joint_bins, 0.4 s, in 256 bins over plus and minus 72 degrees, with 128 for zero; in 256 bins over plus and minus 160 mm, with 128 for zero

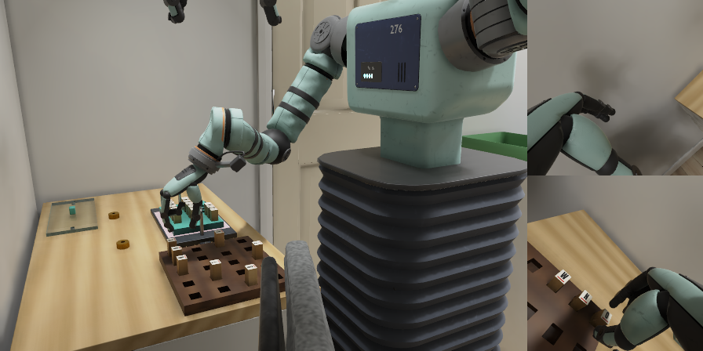R joints 31 12 -34 100 33 -106 80, 488 -63 63, -1 -1 -100, 100 -4 -1, 16, tips 13 19 104, 13 60 105, 5 36 62. L joints 90 82 -59 110 109 -95 80, 498 267 401, 0 0 -100, -100 0 0, 81, tips 13 10 103, 18 -89 104, 3 -90 105. Torso joints 308. Base. Camera 638 671 350, -39 -89 -25, -92 40 -1

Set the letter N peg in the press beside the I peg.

139 129 116 113 129 138 137 52 128 128 128 128 128 128 128 128 128 128 128 128 128 128 128 128 255 128 128 128 128 128 128 128 128 128 128 128 128 128
